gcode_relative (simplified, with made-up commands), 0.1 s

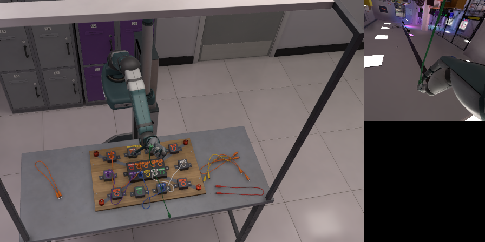R 43 760 584, 41 32 85, -62 78 0, 1, tips 13 35 124, 16 58 125, 6 45 65. Base. Camera 279 1621 1846, -24 -59 -77, -96 26 10

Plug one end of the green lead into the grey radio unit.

G91 G1 X0.0 Y0.0 Z0.0 A0.0 B0.0 C0.0 S0.0
